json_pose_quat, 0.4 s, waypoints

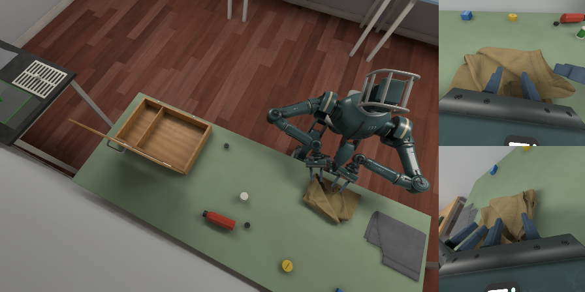R 478 -92 893, 79 42 -44, 24 -88 -40, 40. L 477 29 892, 87 -19 -45, -28 -95 -13, 39. Base. Camera 1057 -434 2235, -36 -19 -91, -44 90 -1
{"right": {"position": [0.478, -0.092, 0.893], "rotation": [0.243, -0.848, -0.009, -0.471], "gripper": 0.040}, "left": {"position": [0.477, 0.029, 0.892], "rotation": [0.018, 0.838, -0.157, 0.522], "gripper": 0.039}, "base": [0.000, 0.000, 0.000]}

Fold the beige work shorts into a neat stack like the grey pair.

{"right": {"position": [0.472, -0.096, 0.894], "rotation": [0.243, -0.848, -0.009, -0.470], "gripper": 0.044}, "left": {"position": [0.471, 0.032, 0.894], "rotation": [0.018, 0.838, -0.158, 0.522], "gripper": 0.044}}
